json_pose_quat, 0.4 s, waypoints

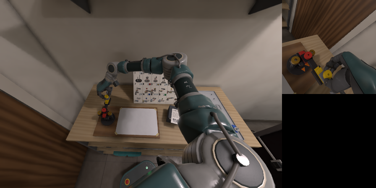R 596 -30 176, 0 0 -100, 16 99 0, 15, tips 11 32 123, 25 61 125, 4 63 125, -10 40 60, -21 40 55. Base. Head -29 50. Camera 121 -41 689, 56 -31 -77, -49 -87 0
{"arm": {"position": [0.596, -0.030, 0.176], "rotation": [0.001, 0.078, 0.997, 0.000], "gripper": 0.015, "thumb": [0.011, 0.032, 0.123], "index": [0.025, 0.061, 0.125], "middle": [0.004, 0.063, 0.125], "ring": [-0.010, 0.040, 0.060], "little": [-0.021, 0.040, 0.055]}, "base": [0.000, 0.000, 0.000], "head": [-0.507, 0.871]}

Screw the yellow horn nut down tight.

{"arm": {"position": [0.597, -0.030, 0.176], "rotation": [0.002, 0.252, 0.968, -0.001], "gripper": 0.000, "thumb": [0.021, 0.062, 0.110], "index": [0.021, 0.046, 0.120], "middle": [0.005, 0.047, 0.117], "ring": [-0.010, 0.041, 0.058], "little": [-0.021, 0.041, 0.052]}, "head": [-0.506, 0.872]}
